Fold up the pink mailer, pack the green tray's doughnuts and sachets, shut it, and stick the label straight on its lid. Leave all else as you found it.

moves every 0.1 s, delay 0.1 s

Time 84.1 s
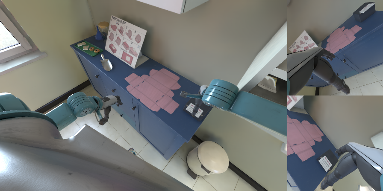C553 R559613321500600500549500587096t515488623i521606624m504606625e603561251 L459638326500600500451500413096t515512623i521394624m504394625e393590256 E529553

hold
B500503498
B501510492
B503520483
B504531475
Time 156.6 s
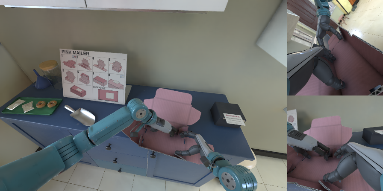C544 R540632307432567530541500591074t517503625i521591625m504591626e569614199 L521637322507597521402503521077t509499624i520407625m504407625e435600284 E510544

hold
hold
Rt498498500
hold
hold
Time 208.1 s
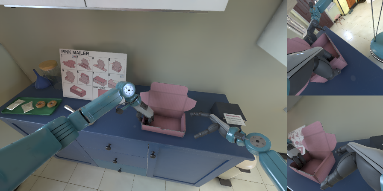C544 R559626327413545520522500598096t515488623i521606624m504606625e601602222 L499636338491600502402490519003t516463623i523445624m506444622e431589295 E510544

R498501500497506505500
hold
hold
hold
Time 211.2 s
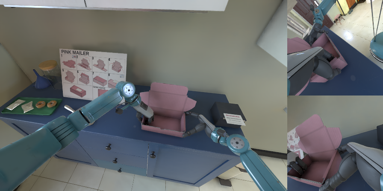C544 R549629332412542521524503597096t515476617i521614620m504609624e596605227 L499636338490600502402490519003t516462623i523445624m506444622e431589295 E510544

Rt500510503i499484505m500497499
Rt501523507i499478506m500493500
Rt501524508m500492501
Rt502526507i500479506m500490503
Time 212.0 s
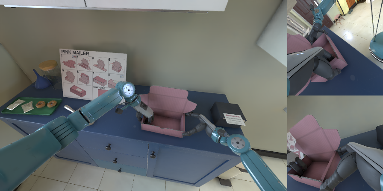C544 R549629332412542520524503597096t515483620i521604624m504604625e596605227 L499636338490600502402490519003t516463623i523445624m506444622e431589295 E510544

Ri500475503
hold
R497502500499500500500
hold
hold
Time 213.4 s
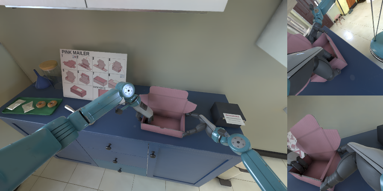C544 R549629331411543519522503598096t515484621i521605624m504605625e596605228 L499636338491600503402491519003t515463622i522446623m505444622e431589296 E510544

hold
L501513500t503474488i498515493m500506497
L501510500t501491497i499505498m500502499
L502506500t500501500i501499500m500499500
L502504500i502498500
L502503499t501500500m500497501
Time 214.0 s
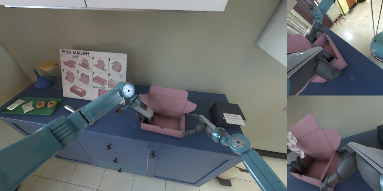C544 R549629331411542519522503598096t515484622i522605624m504605625e596605227 L499636338490600503402490519007t514467623i521445623m505444622e431589295 E510544

L502501498t501500499i501497500m500497500
L502500499t501503500i500493501m500493501
Lt502509501i500485502m500487502
Lt502510501i499484502m500488502
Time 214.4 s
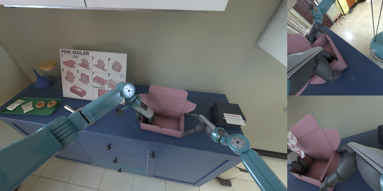C544 R549629331411543519522503598096t516484622i522605624m504605625e596605227 L499636338491600502402490519018t513472623i522440624m505438623e431589295 E510544

Lt502509501i499484502
Lt500503500i499486501m500497501
Li500488501
L500503500t500498500i500490501
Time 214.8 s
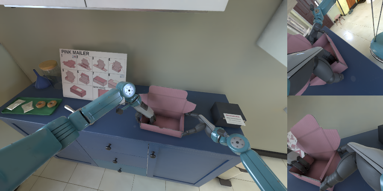C544 R549629331411542519522503597096t516484622i522605624m504605625e596605227 L500636338491600502402491519038t515480624i521427625m505428625e431589295 E510544

hold
L500503500500500501500m499500500
Li500495501
L500503500501501500500t500496500i500502501
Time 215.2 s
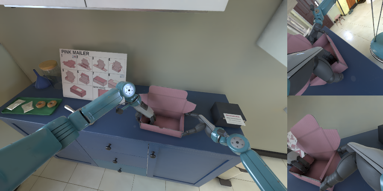C544 R549629331411542519522503597096t516484622i522605624m504605625e596605227 L500636338491600502402491519038t516479624i521424625m504427625e431589295 E510544

L499503499504502499500i500503500
L497502499506503499500t500496500i501505500
L496502500507503499500t499497500i501499500
L496501500507503498500t501489498i500508499m501505499
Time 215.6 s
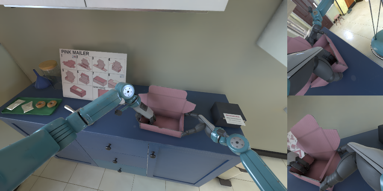C544 R548629331411542519522503597096t516485622i522605624m504605625e596605227 L499635338493599510403491522033t515475624i521426625m504427625e428590294 E510544

Rm500483501 L496501500507503498500t502474491i499519495m501510497
L497501500506503499500t504463483i499529490m501516494
Li500524491m500512495
L504498499501501499500t504472486i500514495m500509497
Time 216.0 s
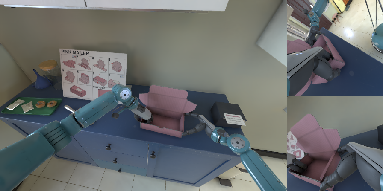C544 R549629331412543519522503597096t516484622i522605624m504605625e596605227 L497636338495598517403491525004t516460620i520442621m505440621e425591292 E510544

Lt504474487i500514495m500506499
Lt504473486i499516494m500507499
L503499499t504471485i499517493m500508498
Lt504469484i499518493m500509497
L503499499i499518493m500509497
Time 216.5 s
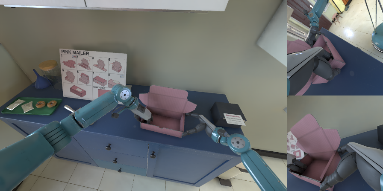C544 R549629331412543519522503597096t516484622i522605624m504605625e596605227 L498636338496598517404491525003t515461622i520443623m504442623e425591292 E510544

hold
Rt500516504i499487503m500490501 Lt505468483m501509496
R499502500t500501500i500499500m500499500 L502500500
R506499498t500499500i500501500m500501500 L501501500
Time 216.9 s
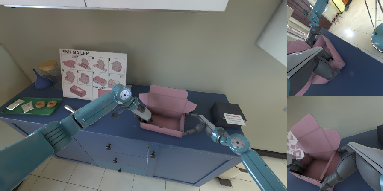C544 R549629331412543519523503597096t516483621i522605624m504605625e596605227 L498636338496598517404491525003t514461622i516443623m504442623e425591292 E510544

R518495495t500499499i500502499m500502500 L501502500
R522492494t500499499i500501499m500502500 L500503501i504519491m501511494
R514495496t500498498i500503498m500503499 L499503501
Rt499496497i500507496m500508496
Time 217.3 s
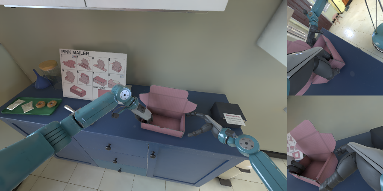C544 R555627329412542520523503597096t516482620i522608622m504608624e599603224 L498636338497598518404492525003t517461622i524443624m505442623e425591292 E510544

Rt499497498 Lt503469483i496517492
R500500501i500504498
Rt500501500
R500500501501499499500m500497501
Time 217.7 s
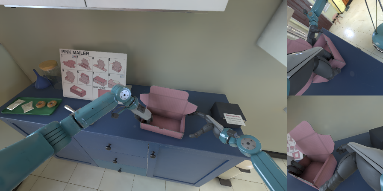C544 R556627329412542520523503597096t515479618i522614619m504615621e599603225 L498636338496598517404492525003t516460622i522443623m506442623e425591292 E510544

R504498499505491493500t500506504i499494504m500491505
R508494498511481486500t500510505i499490505m500488504
R510491497514475482500t500511505i500489505m500488503
R509491496514474481500t500513503i500489503m500489501 Lt504469484m499512494
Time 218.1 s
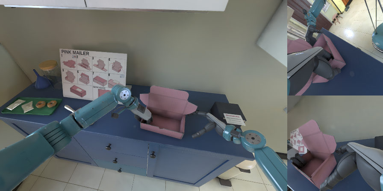C544 R559625328419558504494486599096t515490624i521604624m504601625e602600230 L498636338496598517404492525003t516460622i521443623m506442623e425591292 E510544

R508492496514475480500t500510501i500492501m500488500
R505492497515475481500i500498501m500488500
R500492499514474481500t500507500m500488500
R496492501514474481500t500511500m500488500 Lt506468483i499516493m501513493
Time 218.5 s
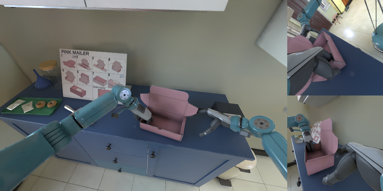C544 R561623326437577493459474587080t515499624i520601625m504588625e605595239 L498636338496598517404492525004t514461622i521444623m504441623e425591292 E510544

R493493501514474480500t500512500m500488500
R491493501514474480500t500511500m500488500
R488495502514474481500t500511500m500495500
R485497504514474481500t500511500m500496500 Lt507467482i497513494m499514492
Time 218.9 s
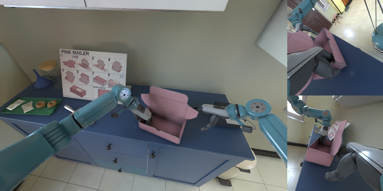C544 R560620327465593492423476559058t515513624i519598626m504574625e605589249 L498636338497598518404492526004t514462623i523445623m506441623e425591292 E510544

R481500506515474481500t500502500i501499500
R479502507514475482500t501512498i501490501m500493498
R484502505509483488500t502527493i501479500m500489497
Rt504538486i501474497m500486495 Lt510467482m500517491
